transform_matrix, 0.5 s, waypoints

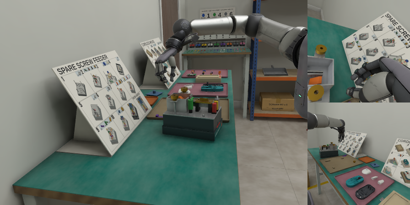R 507 -178 169, -16 16 -97, 78 63 -3, 13, tips 12 26 105, 20 51 105, 5 52 105, -8 34 55. Base. Camera 311 701 369, 27 -91 -30, -96 -26 -6
matrix: -0.609 0.776 -0.161 0.507 0.761 0.630 0.156 -0.178 0.223 -0.027 -0.974 0.169; gripper: 0.013; thumb: 0.012 0.026 0.105; index: 0.020 0.051 0.105; middle: 0.005 0.052 0.105; ring: -0.008 0.034 0.055
base: 0.000 0.000 0.000

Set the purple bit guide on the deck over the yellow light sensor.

matrix: -0.235 0.964 -0.124 0.556 0.924 0.261 0.279 -0.207 0.301 -0.049 -0.952 0.129; gripper: 0.012; ring: -0.009 0.034 0.056
